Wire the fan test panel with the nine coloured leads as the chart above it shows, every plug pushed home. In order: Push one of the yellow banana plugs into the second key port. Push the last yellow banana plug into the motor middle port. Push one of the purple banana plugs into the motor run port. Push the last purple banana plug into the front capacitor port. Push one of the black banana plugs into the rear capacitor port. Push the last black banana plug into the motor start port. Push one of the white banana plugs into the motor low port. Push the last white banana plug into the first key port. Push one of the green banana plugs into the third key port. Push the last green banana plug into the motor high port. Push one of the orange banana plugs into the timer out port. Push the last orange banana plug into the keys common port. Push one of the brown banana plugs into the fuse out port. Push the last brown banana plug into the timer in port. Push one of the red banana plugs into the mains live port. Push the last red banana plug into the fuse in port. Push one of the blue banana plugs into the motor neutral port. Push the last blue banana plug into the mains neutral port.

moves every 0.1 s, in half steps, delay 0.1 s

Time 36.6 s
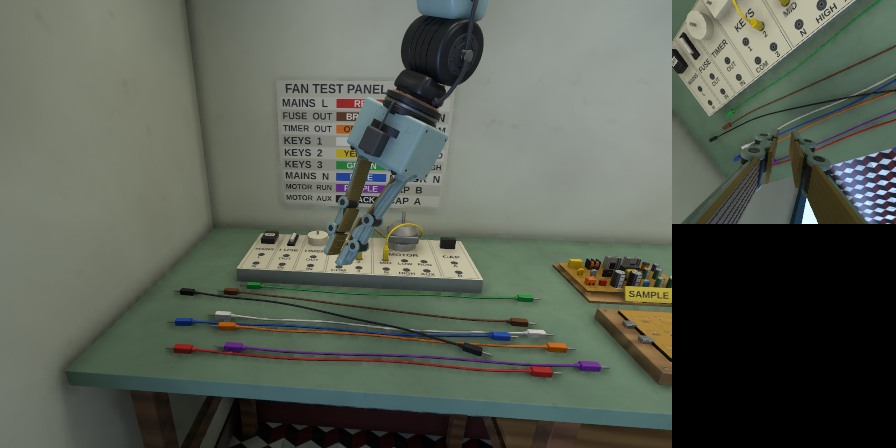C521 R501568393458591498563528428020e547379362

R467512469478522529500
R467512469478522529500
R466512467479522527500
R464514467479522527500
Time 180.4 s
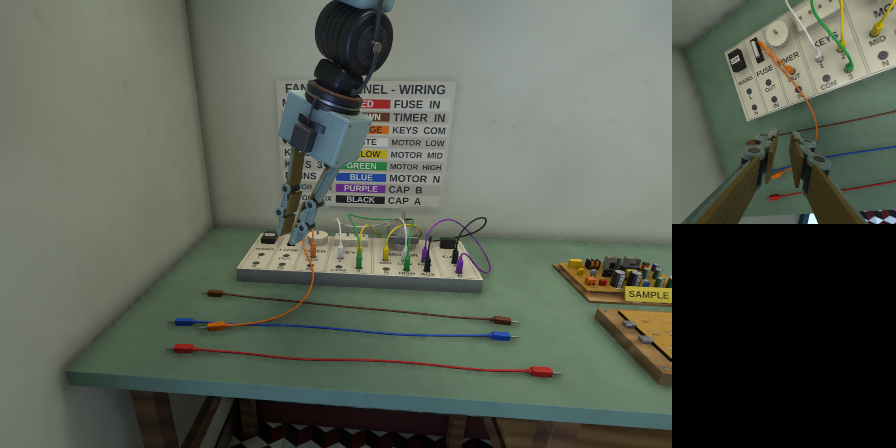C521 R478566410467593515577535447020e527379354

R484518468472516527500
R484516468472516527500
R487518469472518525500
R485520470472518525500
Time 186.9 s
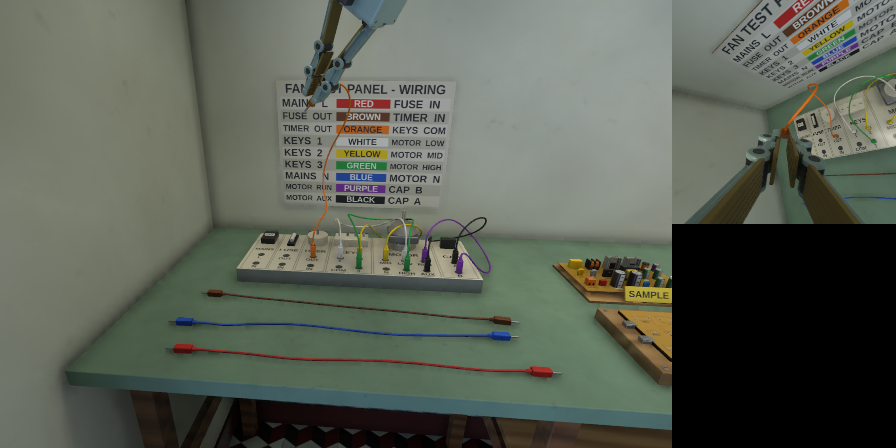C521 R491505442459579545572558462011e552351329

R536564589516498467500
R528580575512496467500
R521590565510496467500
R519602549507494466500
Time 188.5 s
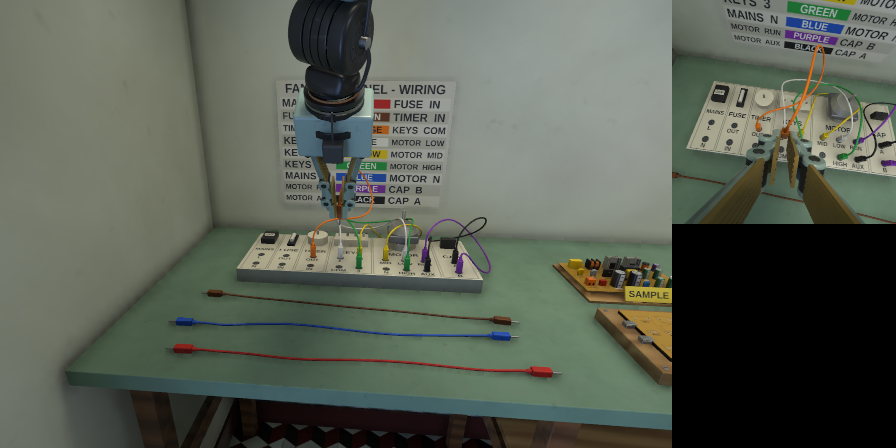C521 R501562424504586551600500493011e519378348

R500592485
R499572498
R499546513
R501532528
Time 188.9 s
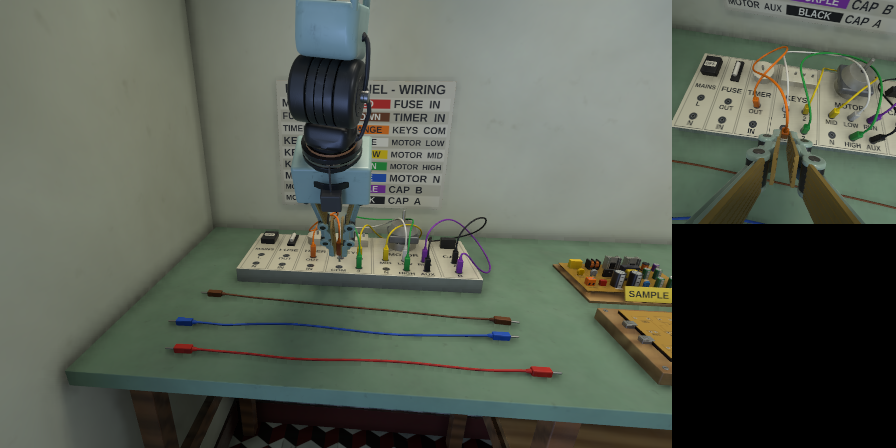C521 R500579419505587550600499492011e511391355

R503514532
R504500529
R502496519
hold
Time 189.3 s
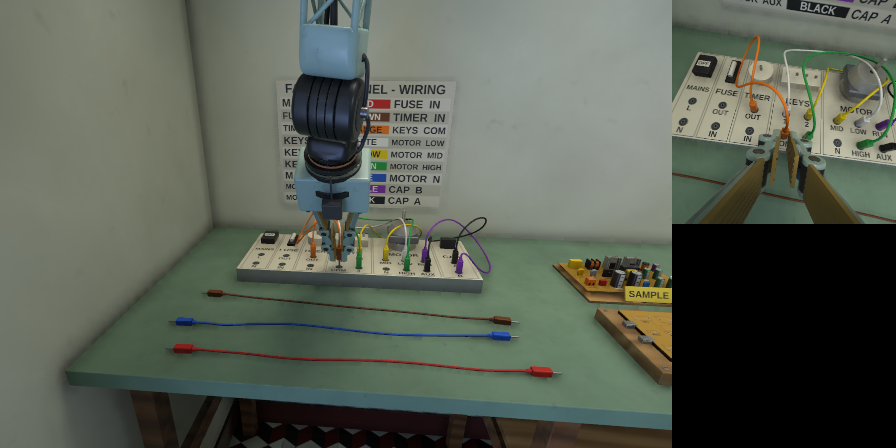C521 R501583425504587549600500492011e512395360

hold
R500500500
hold
R500504500
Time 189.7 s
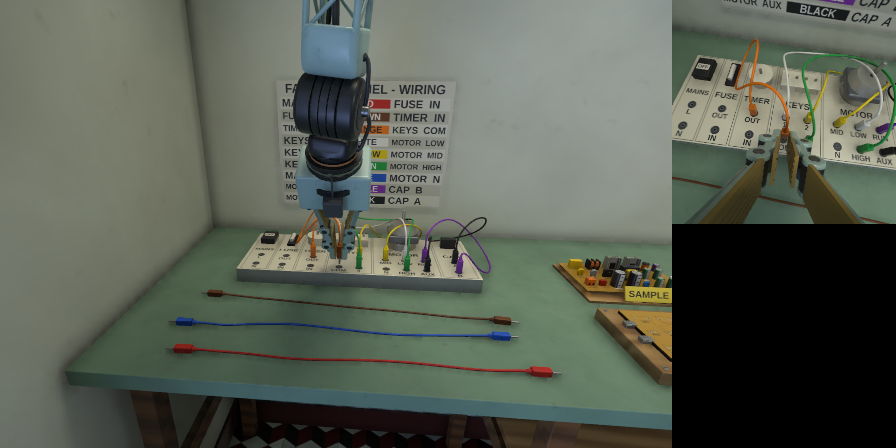C521 R501583426504587550600500492011e512395360

R500508500
R500512500
R500514500
R499514498
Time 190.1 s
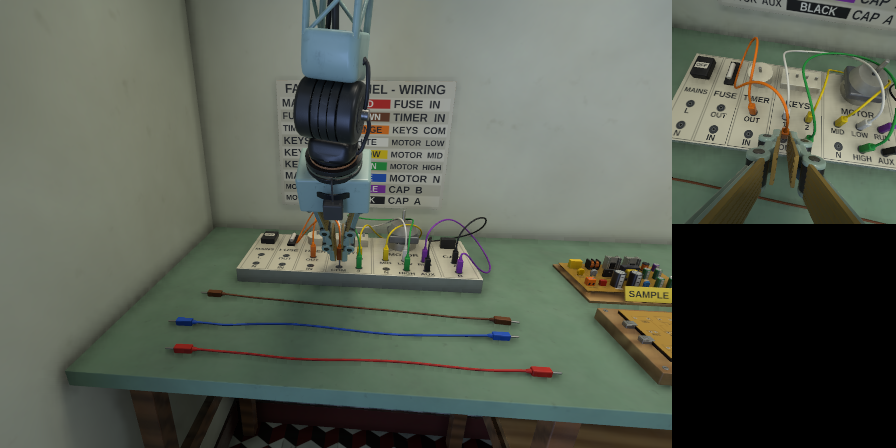C521 R501584426504587550600500492011e512396361

R500518500500500500500
hold
hold
hold
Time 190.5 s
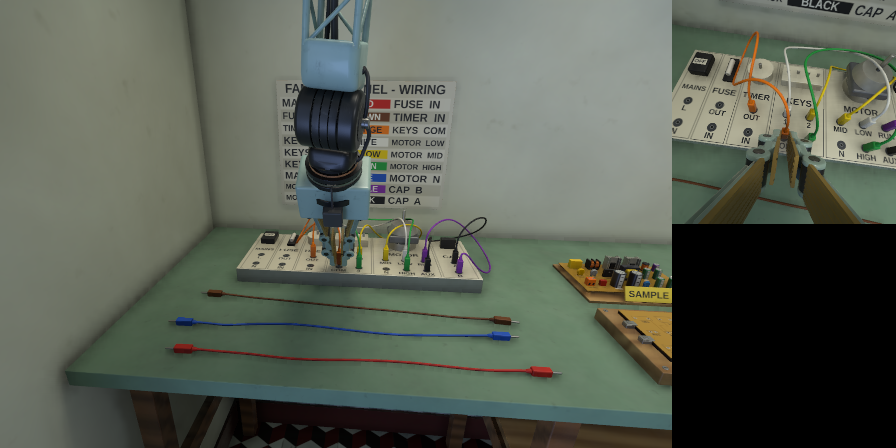C521 R501587426504586550600500493011e511398362

R501508502
R501514502
R502520504
R502526504
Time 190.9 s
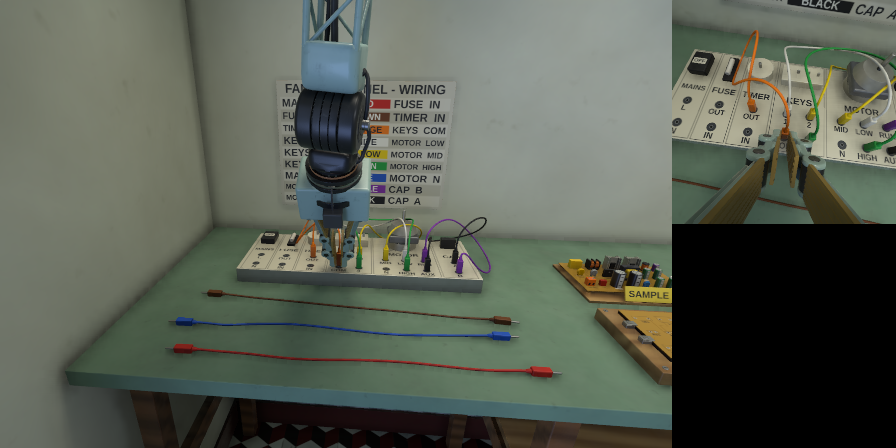C521 R501587426504586550600500493011e511399362

R502528506
R502526506
R502524506
hold
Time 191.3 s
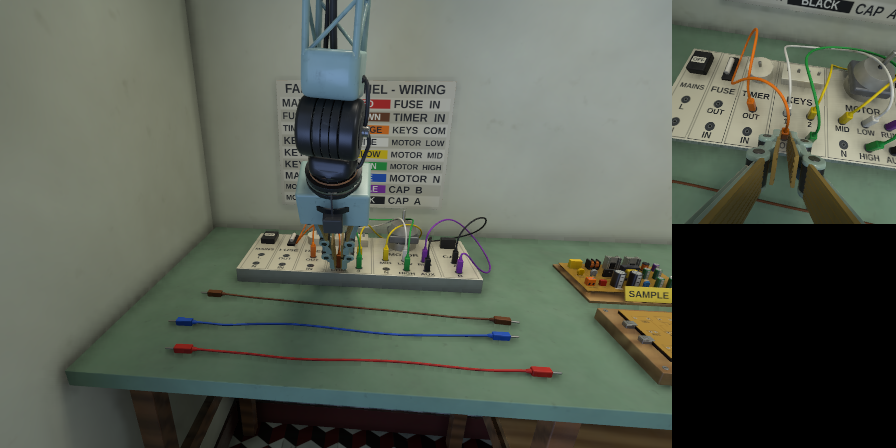C521 R501589426504585552600500492011e510401363

hold
R502522506
R502516506
R502508504
R501504502
R501500502
hold
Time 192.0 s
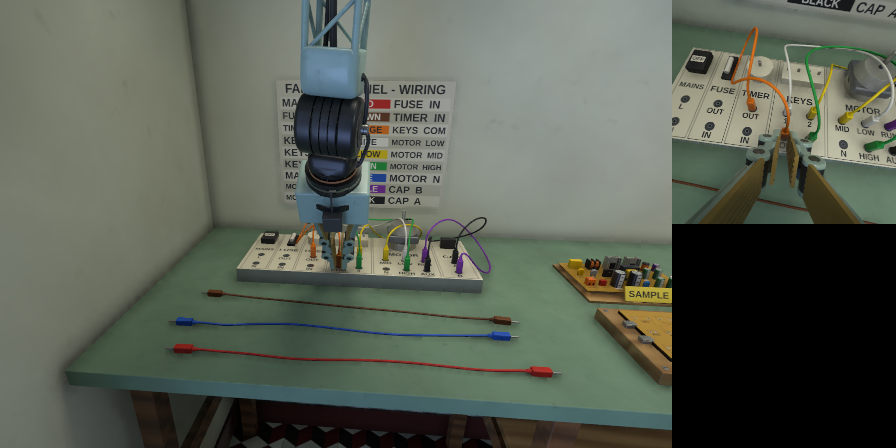C521 R501589426504586550600500492011e510400363

hold
R503500501500500500510
R501500502500500500509
hold
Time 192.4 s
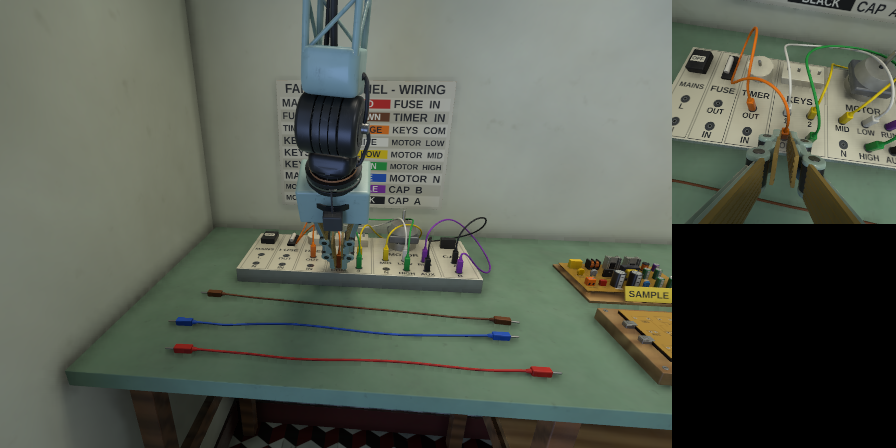C521 R501589426504586550600500493012e510400363

R500500500
R499492494
R499478487
R497454473
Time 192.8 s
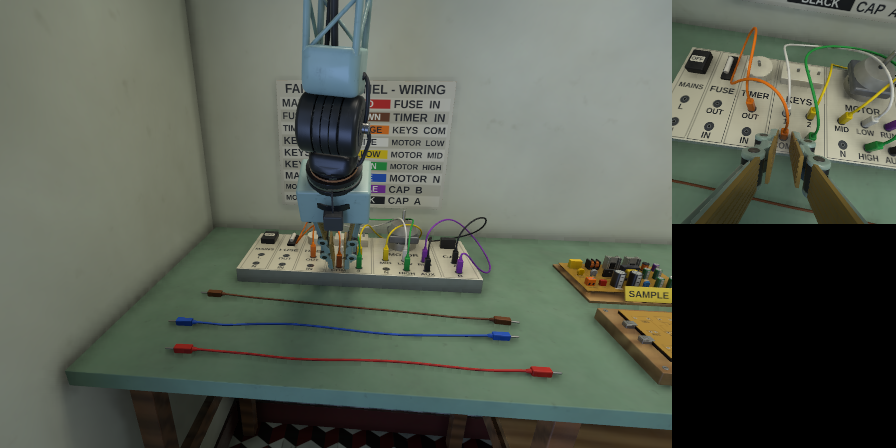C521 R501588426504586550600500493020e511400362

R498430460498500501500
R495418454493492503500
R495420454485480506500
R508432457477472508500
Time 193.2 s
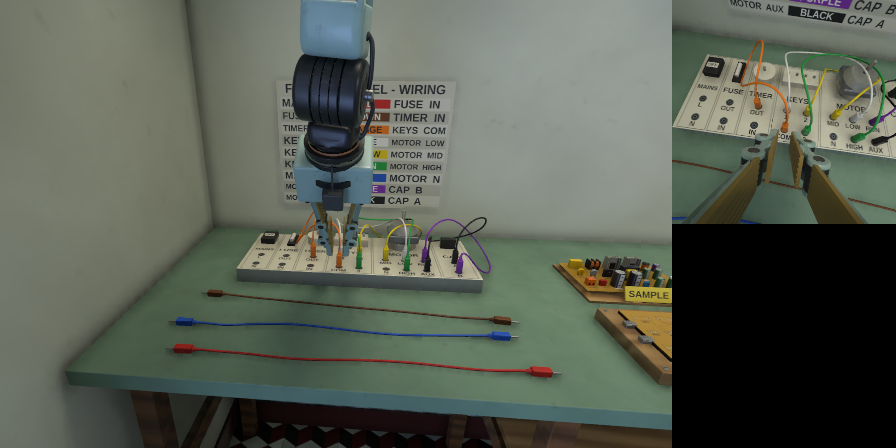C521 R500575418502587549600501495020e514387354

R526444458472470506500
R544464461468472503500
R554486468470474500500
R555502476471474497500
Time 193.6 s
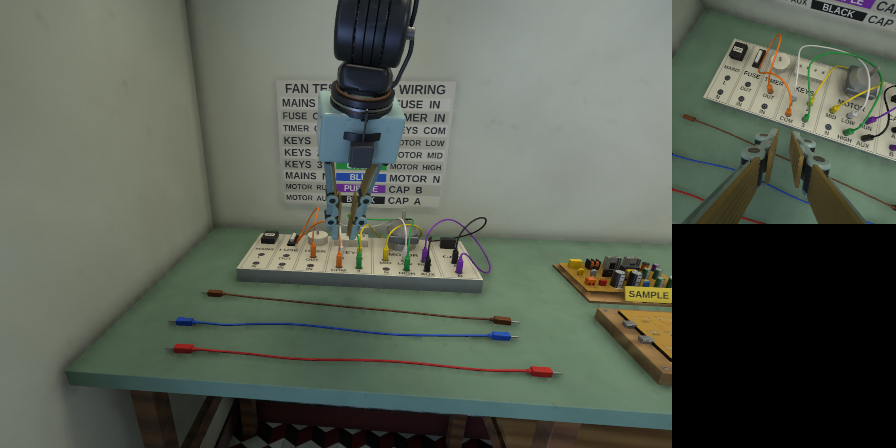C521 R504564410491594534599504514020e529373348

R554510483473476494500
R551514487475478493500
R553518486476476489500
R554518488475474487500
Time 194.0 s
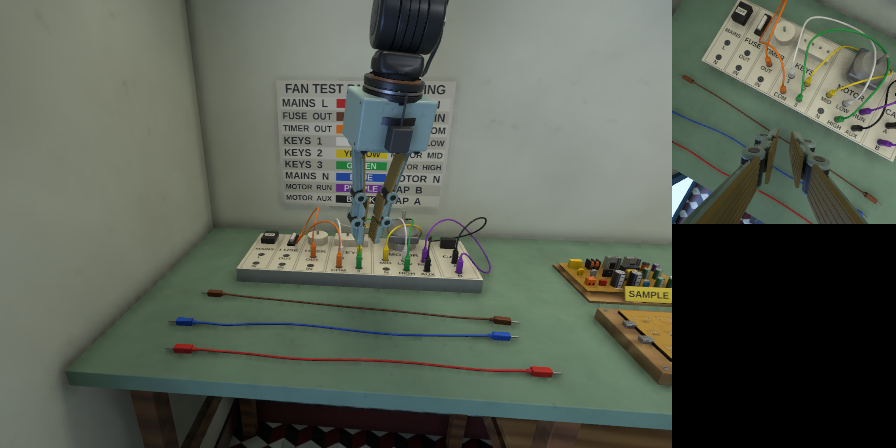C521 R515564406490598515595505530020e540372352

R552516489476472484500
R550514489477472482500
R547514488479472481500
R545516489480472478500
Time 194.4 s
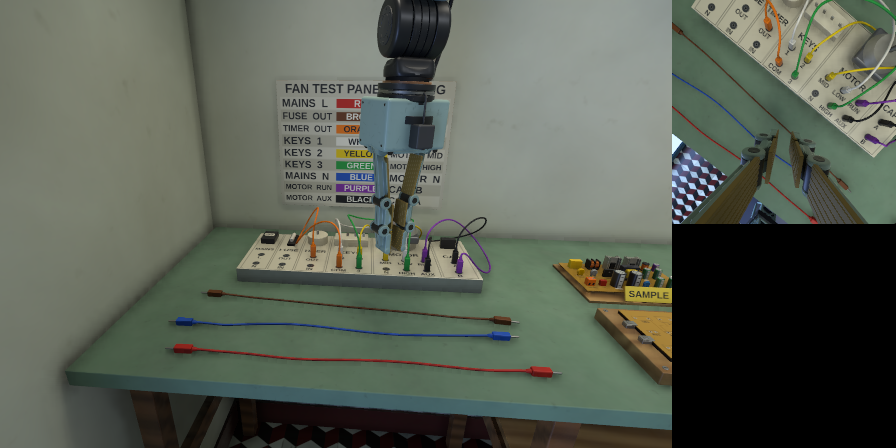C521 R526567403499600497588503547020e543376358

R545514489481472476500
R542514491481472476500
R540514492483474475500
R540514492482474473500
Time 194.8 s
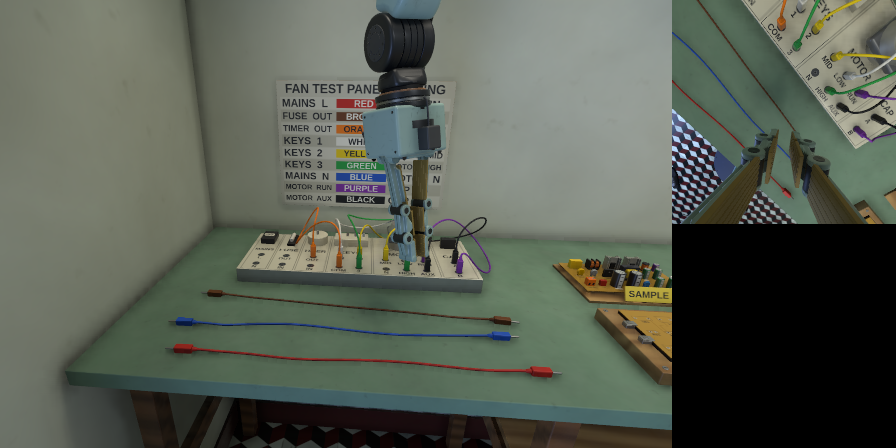C521 R535570401515598484577499564020e541383363

R537516490484474472500
R535518491484472472500
R535518489483474470500
R532520493483474470500
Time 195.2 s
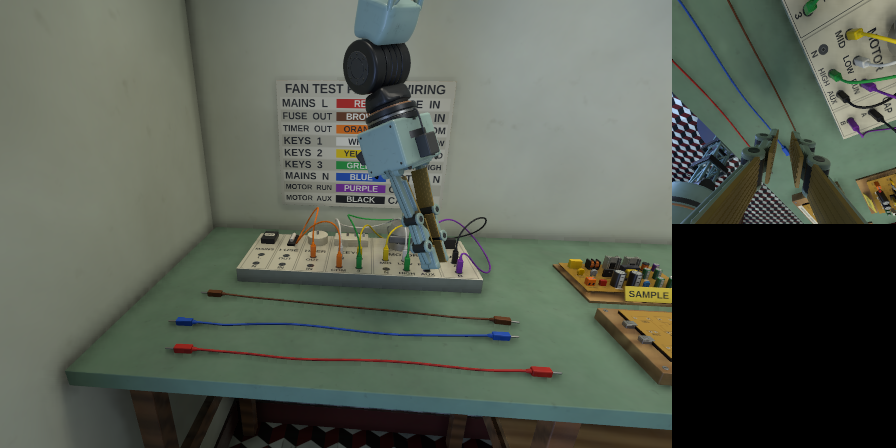C521 R544573399534591477563495577020e534391368

R530526494483474470500
R527528493485474470500
R524532494485474470500
R519534494485474470500
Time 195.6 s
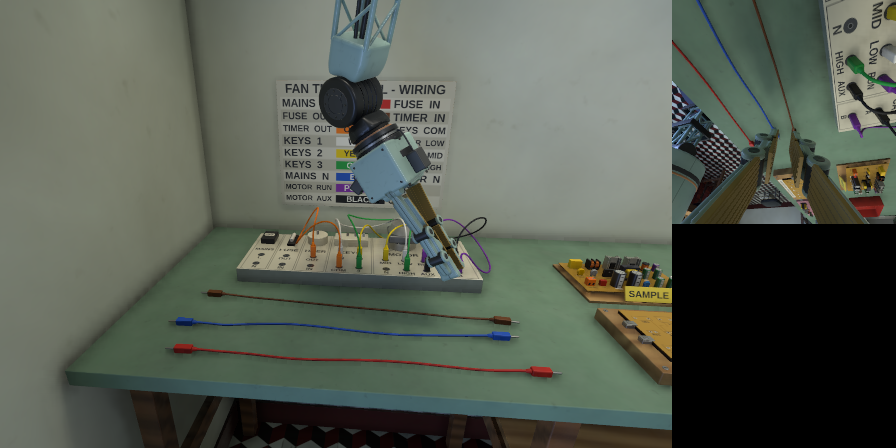C521 R551578398555579475548495588020e525404373

R519536494485474470500
R515538496487474469500
R509542496487474471500
R506544498487474471500
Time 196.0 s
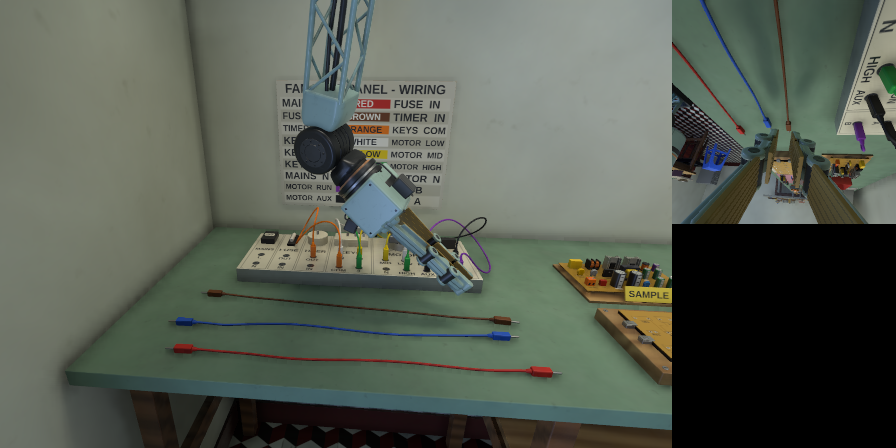C521 R555585397574564478531497595020e513421377

R504542498491478478500
R501538497
R501524497500496496500
hold
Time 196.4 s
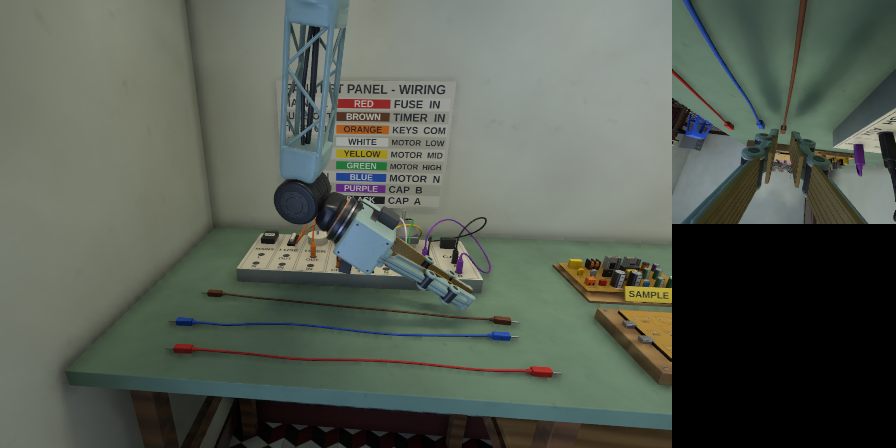C521 R556593397585550485518500598020e503438379

hold
R499500498
hold
hold
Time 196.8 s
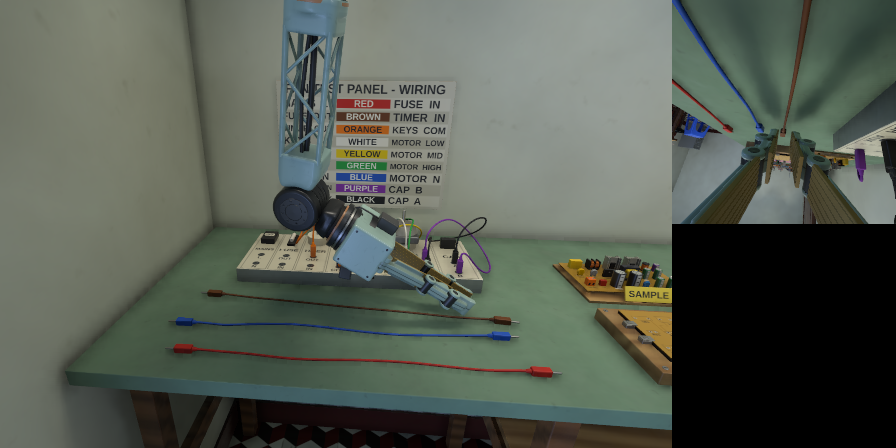C521 R556594397586550485517500599020e502440379

R514500498
R533500495
R553500490
R562500488500498500500
